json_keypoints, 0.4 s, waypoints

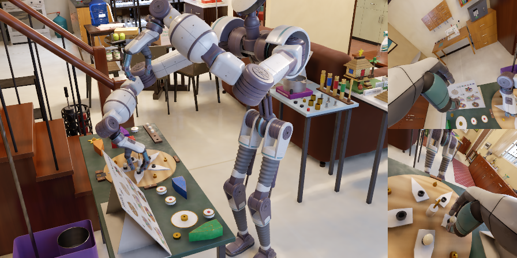R 648 -174 851, 2 2 -100, -76 65 0, 24, tips 22 36 154, 30 80 154, 5 80 155. L 694 6 1371, -1 0 -100, -100 0 1, 50, tips 22 -23 153, 30 -93 155, 6 -93 154. Camera 1435 1262 1819, -56 -70 -43, -77 64 -3
{"right": {"points": [645.6, -176.2, 971.1, 664.3, -188.4, 851.2, 631.1, -160.2, 851.0], "thumb": [21.6, 36.1, 153.6], "index": [29.6, 79.8, 154.4], "middle": [5.4, 80.3, 154.7]}, "left": {"points": [694.8, 6.6, 1491.0, 659.1, 6.4, 1371.2, 729.2, 6.5, 1370.8], "thumb": [21.6, -22.8, 153.0], "index": [29.6, -93.2, 154.7], "middle": [6.1, -93.3, 154.3]}}

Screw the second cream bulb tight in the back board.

{"right": {"points": [649.6, -172.4, 970.8, 671.9, -169.5, 851.0, 628.6, -174.0, 850.7], "thumb": [21.7, 35.7, 152.8], "index": [29.8, 79.3, 154.5], "middle": [5.4, 80.2, 154.6]}, "left": {"points": [694.3, 6.6, 1490.7, 658.2, 6.3, 1370.9, 728.9, 6.3, 1370.5], "thumb": [21.6, -22.3, 153.6], "index": [29.6, -94.1, 154.8], "middle": [6.0, -93.2, 154.9]}}
